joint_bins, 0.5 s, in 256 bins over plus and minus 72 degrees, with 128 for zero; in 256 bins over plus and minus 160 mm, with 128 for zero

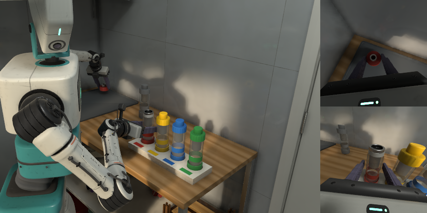R joints 37 4 -83 107 -21 -62 -119, 425 209 946, 73 61 -31, 64 -77 0, 68. L joints 101 100 -116 52 -92 46 19, 259 899 906, 25 46 -85, 89 -46 1, 56. Torso joints 386. Camera 187 -981 1547, 21 90 -38, 98 -22 4

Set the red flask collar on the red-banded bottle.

128 128 128 128 128 128 128 77 123 154 153 186 108 145 135 88 128
